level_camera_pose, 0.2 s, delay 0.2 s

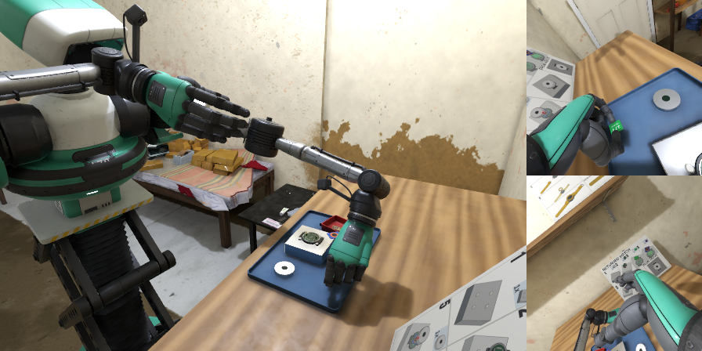R -56 103 539, 87 35 34, 34 6 -94, 96, tips 15 -12 123, 21 106 124, 4 106 125, -13 107 122, -28 104 102. L 139 480 541, -11 99 9, 50 -2 87, 7, tips 18 -31 107, 18 -61 109, 6 -44 67, -10 -41 60, -22 -40 54. Base. Camera 502, -1 39 92, 100 3 0
R486526385587535534534506406096t500500500i500500500m500500500r500500500l500500500 L535620385489599509550498587007t500500500i500500500m500500500r500500500l500500500 B500500500

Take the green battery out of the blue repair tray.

L532612401486599501504499600000t500497498i501505498
